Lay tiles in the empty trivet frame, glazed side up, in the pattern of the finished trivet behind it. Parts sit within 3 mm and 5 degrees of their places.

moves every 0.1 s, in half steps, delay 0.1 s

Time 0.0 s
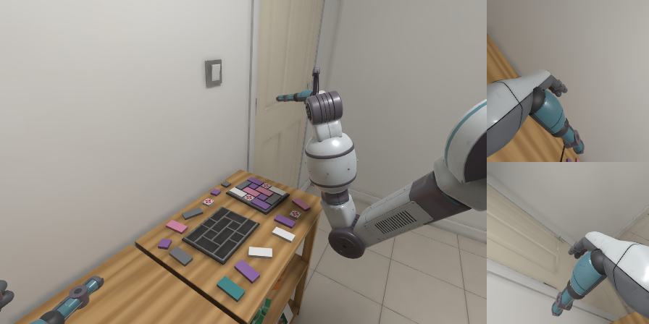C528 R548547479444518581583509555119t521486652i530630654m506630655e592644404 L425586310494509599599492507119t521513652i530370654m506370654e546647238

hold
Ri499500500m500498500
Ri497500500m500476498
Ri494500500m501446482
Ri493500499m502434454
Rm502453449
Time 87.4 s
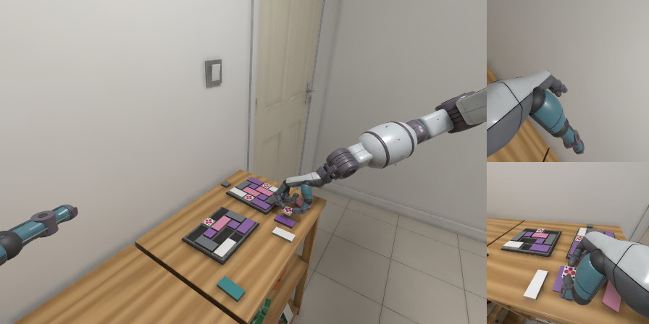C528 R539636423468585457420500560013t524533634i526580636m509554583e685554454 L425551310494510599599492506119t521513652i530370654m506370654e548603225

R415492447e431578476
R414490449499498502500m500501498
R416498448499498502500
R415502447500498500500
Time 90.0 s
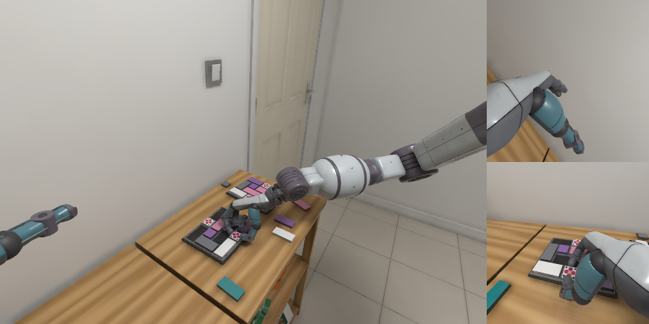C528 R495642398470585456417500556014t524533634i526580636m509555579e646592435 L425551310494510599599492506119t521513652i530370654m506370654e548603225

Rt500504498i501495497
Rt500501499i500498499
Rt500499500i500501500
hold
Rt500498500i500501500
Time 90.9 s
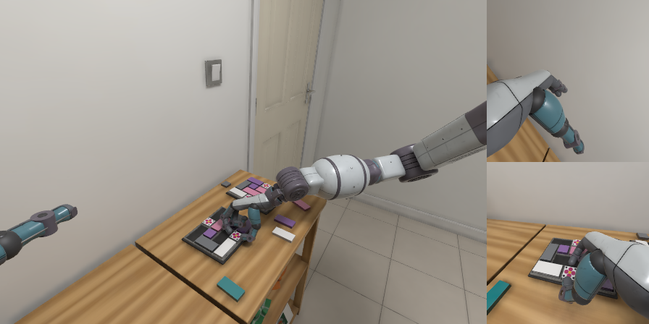C528 R495642398470585456417500556019t524530634i525585636m509554584e646592435 L425551310494510599599492506119t521513652i530370654m506370654e548603225

Rt500501500m500500506
Ri500500499m500501504
hold
hold
R500490500t500496500i499503500m500500501e498494509
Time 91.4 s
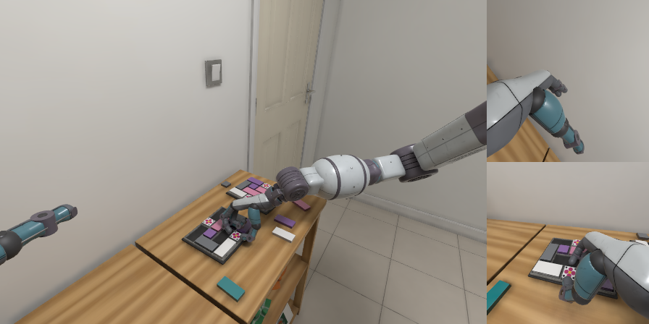C528 R495642398470585456417500556018t524531633i525585635m509554592e646592435 L425551310494510599599492506119t521513652i530370654m506370654e548603225

R502478501500502500500t500495500i499505500e500492510
R505466504500508500500e506498502
R512460507501516498500i500502500e514508491
R522474511502528497500e523522475
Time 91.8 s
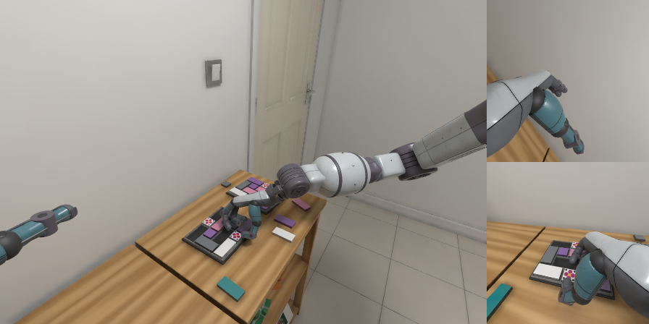C528 R496638398469585457419500558025t524527633i525590635m509554593e647591436 L425551310494510599599492506119t521513652i530370654m506370654e548603225

R532492514504536498500
R535500516504538498500
R537502517502538497500
R537502517502538497500
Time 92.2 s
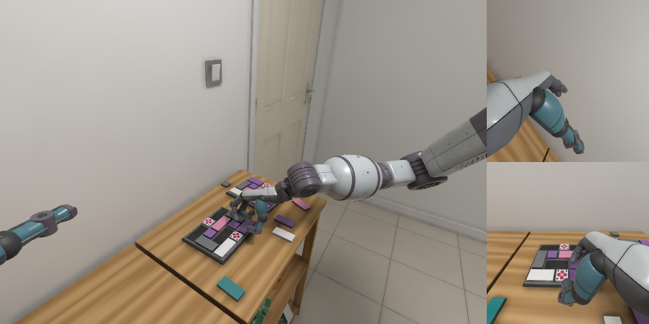C528 R502634402460586468437500578025t524526633i525590635m509554593e654599426 L425551309494510599599492506119t521513652i530370654m506370654e548603225

R539502518504538495500e519532454
R537502517504538495500e512530457
R537502517504538495500e509530454
R537502517504538495500e506530452
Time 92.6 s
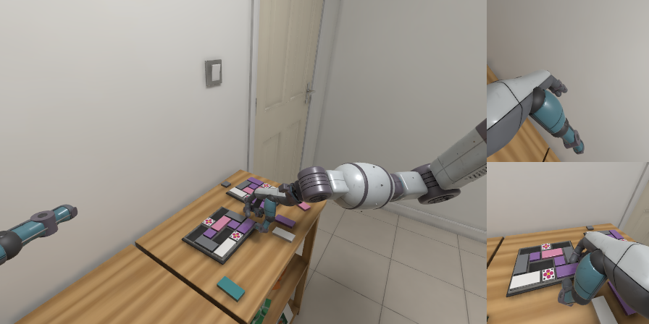C528 R509634406455587479458500591025t524526633i525590635m509554593e657604419 L425551309494510599599492506119t521513652i530370654m506370654e548603225

R537502517502538494500e501528451
R538504516502538494500e498526452
R535502516502540494500e493526452
R535504516502540494500e489524454
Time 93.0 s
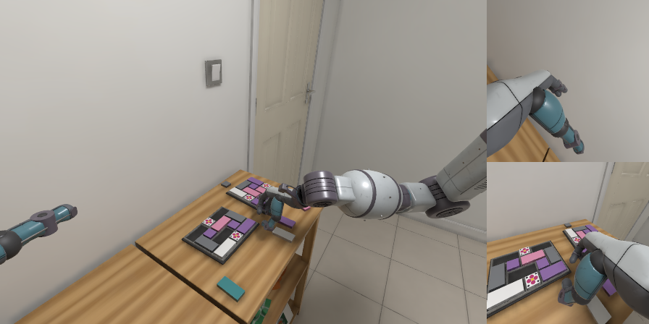C528 R517634410454588493485500599025t524526633i525590635m509554593e658609409 L425551309494510599599492506119t521513652i530370654m506370654e548603225

R535502516502538494500
R535502516502538494500
R535502516499538494500
R537504517499538494500e483518463
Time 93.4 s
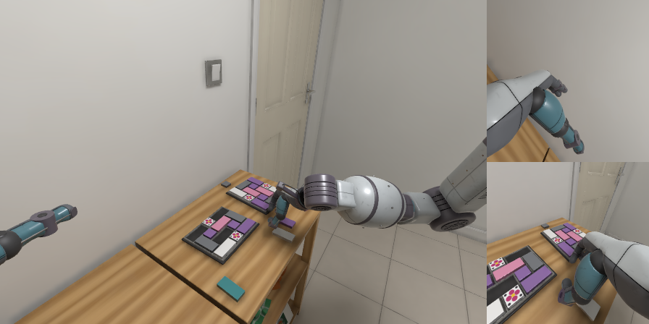C528 R526634414457590507516500599025t524526633i525590635m509554593e656615398 L425551310494510599599492506119t521513652i530370654m506370654e548603225

R537504517499538494500e480516466
R535506516499538494500e480520450
R534510515499538494500e477526421
R529518511499534494500e476526411
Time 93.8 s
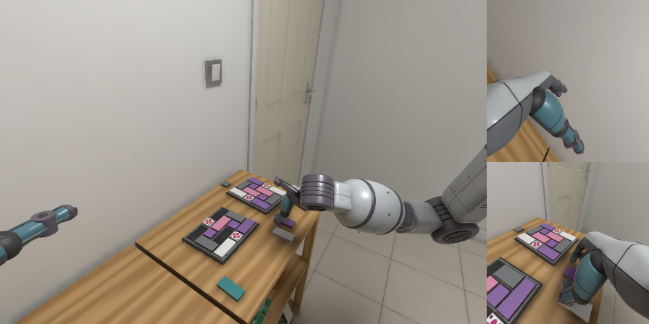C528 R533635418462591516540501592025t524526633i525590635m509554593e653618391 L425551310494510599599492506119t521513652i530370654m506370654e548603225

R520524507501528496500e478518432
R510518503501518496500
hold
hold
